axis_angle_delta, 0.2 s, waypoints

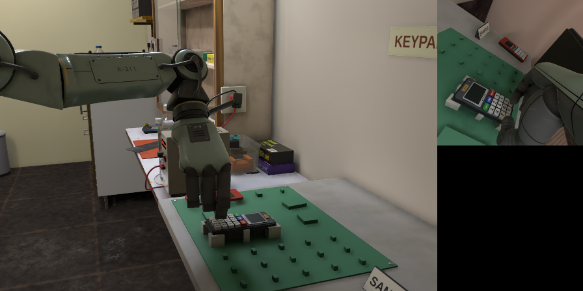R 440 80 42, 4 1 -100, 14 -99 -1, 13, tips 22 33 129, 23 80 131, 8 52 89, -13 48 80. Base. Camera 397 -592 342, 7 96 -26, 100 -8 -1

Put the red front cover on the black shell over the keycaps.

position: 0.3 4.1 0.0; rotation: -0.18 0.45 0.87 2.3; gripper: 2.7; thumb: -0.1 -1.1 0.1; index: -0.2 1.0 -0.1; middle: 0.0 0.0 0.0; ring: 0.0 0.0 0.0
base: 0.0 0.0 0.0
